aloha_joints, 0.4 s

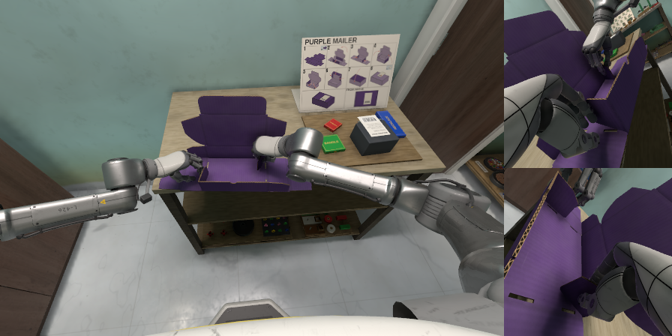R joints 35 42 -58 108 30 -43 4, 634 -91 861, 35 0 -93, 43 89 16, 0, tips 18 45 132, 18 57 135, 7 49 68, -11 47 60. L joints 39 61 -77 106 17 -2 41, 583 145 863, 22 -35 -91, -47 78 -41, 15, tips 16 -35 134, 25 -66 136, 7 -67 136, -12 -67 132. Torso joints 785. Base. Head -5 52. Camera 127 -6 1476, 61 -6 -79, -9 -100 0
[0.689, 1.057, -1.346, 1.851, 0.301, -0.040, 0.709, 0.14, 0.016, -0.035, 0.134, 0.025, -0.066, 0.136, 0.007, -0.067, 0.136, -0.012, -0.067, 0.132, 0.614, 0.730, -1.016, 1.878, 0.526, -0.742, 0.064, 0.00, 0.018, 0.045, 0.132, 0.018, 0.057, 0.135, 0.007, 0.049, 0.068, -0.011, 0.047, 0.060, 0.785, 0.000, 0.000, 0.000, -0.092, 0.915]

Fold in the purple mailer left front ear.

[0.939, 0.989, -1.672, 1.662, 0.314, 0.357, 0.690, 0.15, 0.016, -0.035, 0.134, 0.025, -0.067, 0.136, 0.007, -0.067, 0.135, -0.012, -0.067, 0.132, 0.609, 0.723, -1.026, 1.862, 0.530, -0.737, 0.059, 0.00, 0.020, 0.071, 0.119, 0.025, 0.025, 0.117, 0.007, 0.048, 0.068, -0.011, 0.047, 0.060, 0.784, 0.000, 0.000, 0.000, -0.091, 0.915]
